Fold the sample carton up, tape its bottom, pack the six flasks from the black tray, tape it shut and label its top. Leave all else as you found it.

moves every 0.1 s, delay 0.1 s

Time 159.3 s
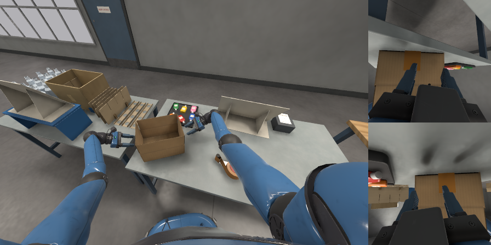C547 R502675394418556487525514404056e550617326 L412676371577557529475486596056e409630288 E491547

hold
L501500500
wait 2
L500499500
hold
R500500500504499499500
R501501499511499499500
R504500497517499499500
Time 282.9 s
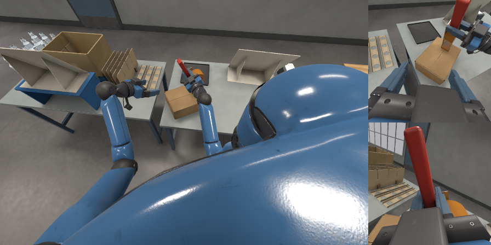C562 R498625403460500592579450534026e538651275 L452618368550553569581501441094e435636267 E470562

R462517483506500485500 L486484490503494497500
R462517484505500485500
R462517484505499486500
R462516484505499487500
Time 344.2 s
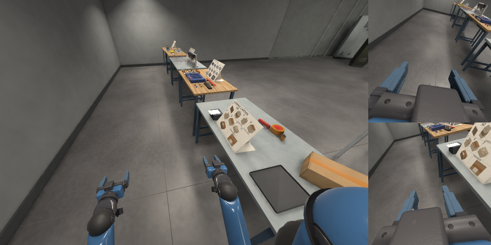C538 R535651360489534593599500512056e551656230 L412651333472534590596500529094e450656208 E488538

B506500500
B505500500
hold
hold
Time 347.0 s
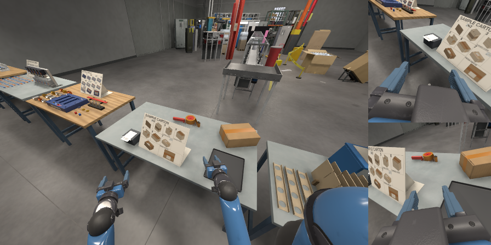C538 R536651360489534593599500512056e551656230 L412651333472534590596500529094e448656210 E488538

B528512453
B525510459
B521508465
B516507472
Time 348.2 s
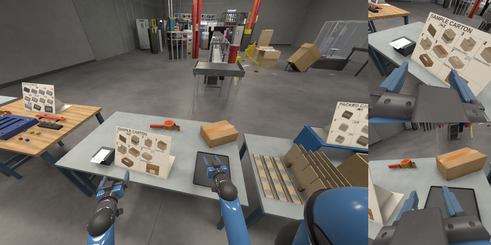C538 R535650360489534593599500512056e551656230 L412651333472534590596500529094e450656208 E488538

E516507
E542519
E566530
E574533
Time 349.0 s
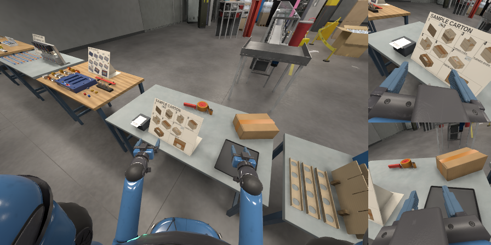C547 R577647342520534592598500478056e549653214 L451648358504534594600500496094e445653227 E507547

hold
hold
hold
L496499502501499501460
L473497511504493507460
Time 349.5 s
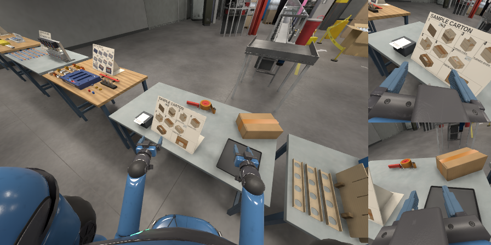C547 R578647341521534592597500478056e549653214 L452648358504534594600500496094e446653227 E508547

L449495520508487515460
L438493523510484520500
L436490523510484523460
L438488523509486527460
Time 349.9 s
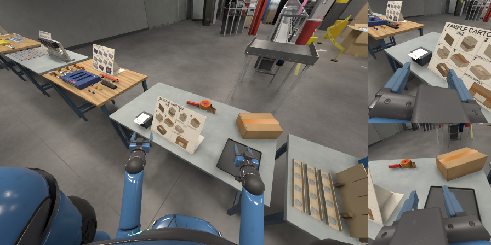C547 R578647341521534592597500478056e549653214 L430645367480520596596522515070e448654235 E508547

L441488524508487530467
L447492526504490533500
L453498529500493535500
L457508529494493533500
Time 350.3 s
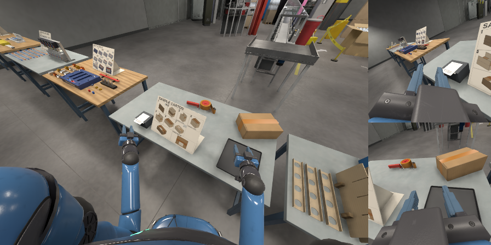C547 R578647341521534592597500478056e549653214 L406641378461497592572561533030e447656250 E508547

L460517528490493530500
L489503524497503523500
L530481518507518515500
L542480516508522513500
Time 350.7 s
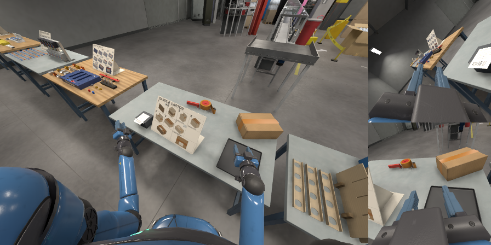C547 R578647341521534592597500478056e549653213 L397643389465486593543585529030e444655259 E508547

L518507522498514517500
L493533530489505520500
L483545533485502521500
L486547532484504521500
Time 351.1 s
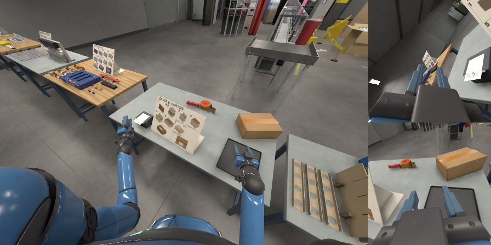C547 R577647341521534592597500478056e548653214 L402648401486486598523596517030e438653271 E508547

L496549529483509519500
L503552524482513517500
L506555519481515514500
L505547513483513510500
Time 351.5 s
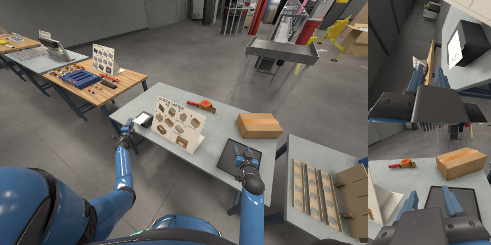C547 R578647341521534592597500478056e549653214 L401671413502509600495600491030e431647285 E508547

L502525506490507504500
L500507501
L500500499499500500500
hold
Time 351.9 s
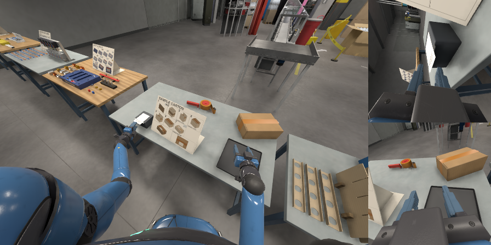C547 R578647341521534592597500478056e549653213 L402680415510521597488597480030e429645288 E508547

hold
L502503511
L504505521
L503505526500500501500
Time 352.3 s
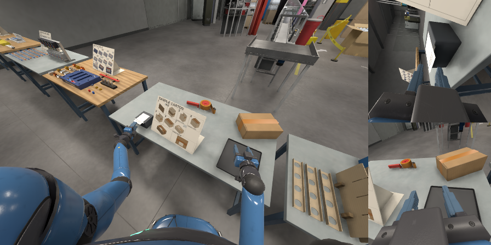C547 R578647341521534592597500478056e549653214 L403681418510522597488597480030e427642294 E508547

L502505523
L502502514
hold
hold
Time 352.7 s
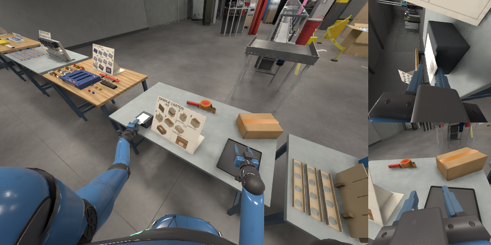C547 R578647341521534592597500478056e549653213 L404683426510522597487597480030e425636301 E508547

hold
hold
hold
L500500500500500500470
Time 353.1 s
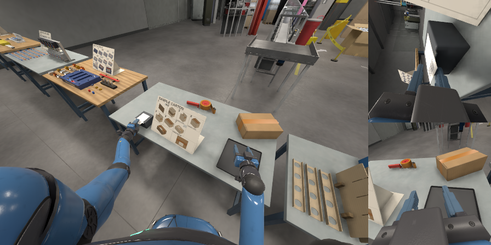C547 R578647341521534592597500478056e549653214 L403683426510522597487597480030e425637302 E508547

hold
hold
hold
hold
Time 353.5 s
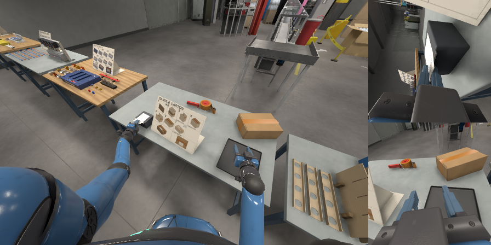C547 R578647341521534592597500478056e549653214 L404682426510522597487597480000e425637302 E508547

hold
L498494497
L495484493
L494476490
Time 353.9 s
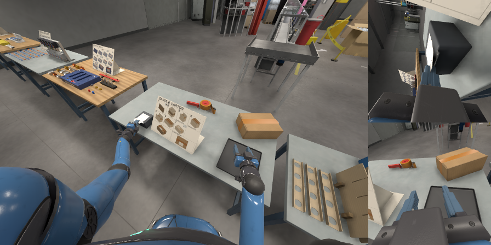C547 R578647341521534592597500478056e549653213 L402680424510522597487597479000e426639298 E508547

L496471492
L498469495
L498470496
L498478498
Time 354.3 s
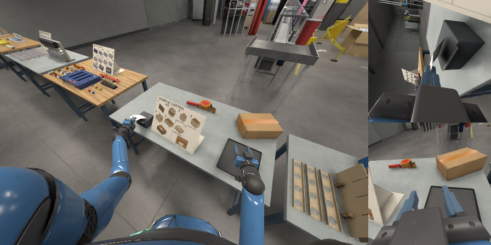C547 R578647341521534592597500478056e549653214 L401666422510522597487597479000e428643293 E508547

L499490499
hold
hold
hold
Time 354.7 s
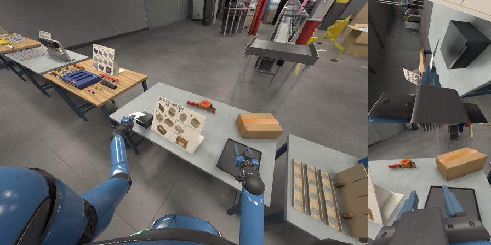C547 R578647341521534592597500478056e549653214 L401664422510522597487597479000e428643292 E508547

R506496511498498500472 L517478504508502502500
R512492523497497500500 L535456507516504504500
R514490527496496500500 L543449506518504504500
R514491527495496500500 L543450504518503503500
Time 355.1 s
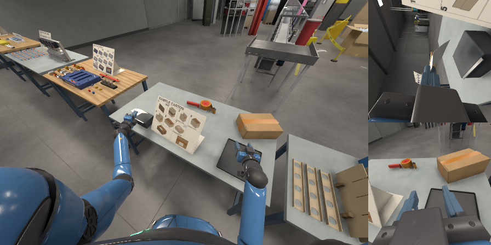C547 R582645349517538591598499482054e551655226 L413649424514505599482598498000e432645290 E508547

R514490526496497500500 L543450502518502502500
R513490525496497500500 L543451500517502501500
R513490525496496500500 L544451498516502500500
R514490526496496500500 L545453498515501499500
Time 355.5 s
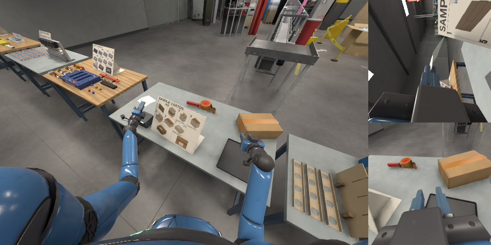C547 R588640361512543589599498487028e557655244 L432628424516480597481595523000e439646289 E508547

R515490526496496501500 L548457497513501498500
R514490526495496501500 L550461497511503498500
R514490526495497500500 L552465497509504497500
R513490526496497500500 L554466497507505497500
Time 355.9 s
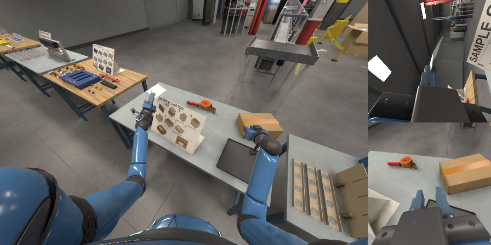C547 R594636373507550587600498493028e564651260 L453610423519463591485591539000e445646291 E508547

R513490525496496500500 L554468496506505497500
R514490525496496500500 L554467496507506497500
R514490525496496500500 L554468497507506497500
R513490526496497500500 L547475500504503497500
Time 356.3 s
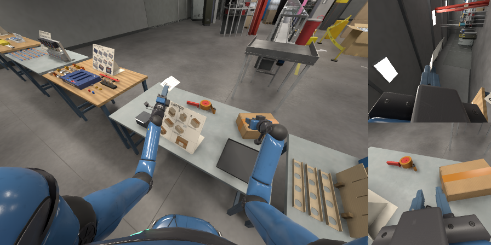C547 R600632384502555584600498499028e572645275 L478596422524454585493587549000e453644295 E508547

R513490526496497500500 L512509513489493497500
R513490525496496500500 L482539524476486498500
R513489525496496500500 L503532518480493500500
R513489525496497500500 L543509506490504501500
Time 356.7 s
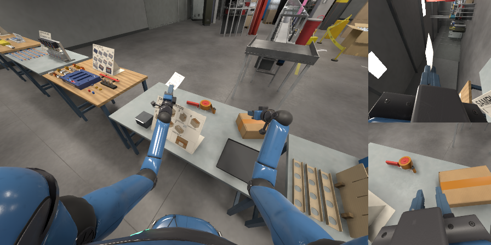C547 R606628396497560580600498505028e579635288 L482605428513474596492596527000e457642297 E508547

R514490525496497500500 L563496500495510502500
R515491525496496500500 L567494499495512502500
R514490524496496500500 L566493499496512502500
R513490523497497500500 L565494499496512502500
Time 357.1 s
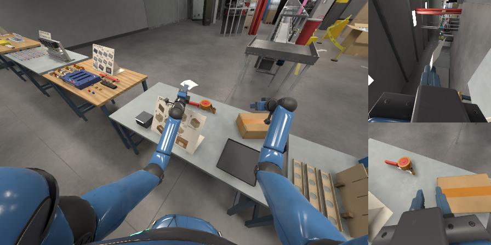C547 R612624407492565576599499511028e585622299 L510602429530481594493597522000e465637302 E508547

R511490522497497500500 L564495499495512502500
R510491521497497500500 L564497498495512503500
R510492519497497500500 L564502495493513505500
R510493517497498500500 L565508491491514506500
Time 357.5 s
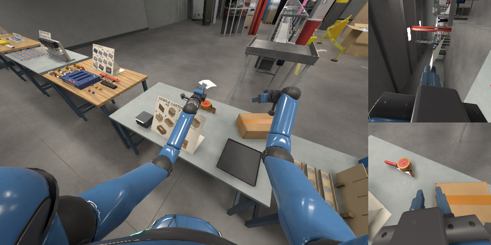C547 R617620417488569572599500516028e590607307 L539602428547491588492599515000e476629307 E508547

R509493514498498499500 L564511488491515507500
R508494512498498499500 L563513485491515507500
R504496507 L562515482491516507500
R501498502 L560518480491517508500
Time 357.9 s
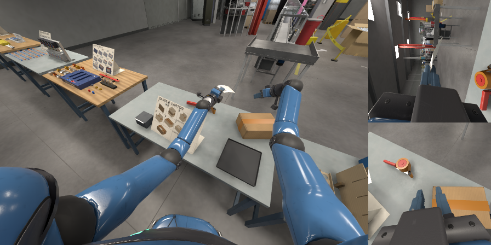C547 R620618422487571569598500519028e592595312 L567608421566508575484599504000e486619311 E508547

L553526478490516508500
L543531478489514508500
L524522486492509505500
L506507496
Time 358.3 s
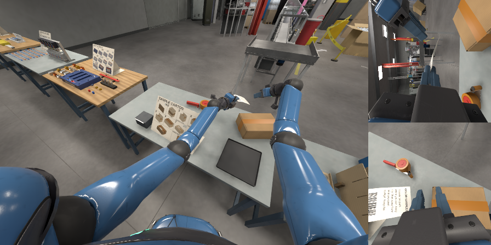C547 R620618422487571569598500518028e592595312 L586618413578524558474596495000e493610314 E508547

hold
L498499500
hold
B502499498
